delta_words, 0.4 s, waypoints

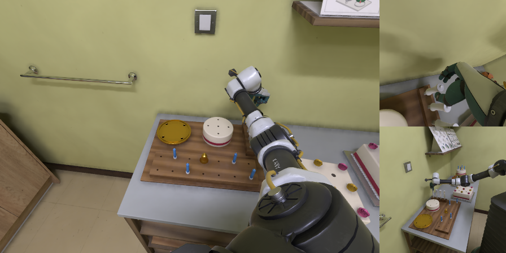R 303 547 709, 2 100 2, 79 -3 62, 35, tips 15 22 124, 24 72 126, 6 72 125, -10 41 66, -21 39 59. Base. Head -41 44. Camera 717, 0 70 72, 100 0 0

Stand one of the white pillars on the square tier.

R down 32 away 1 cw 1 close 1t500500500i500501500m500500500r500500500l500500500 B500500501 E500500
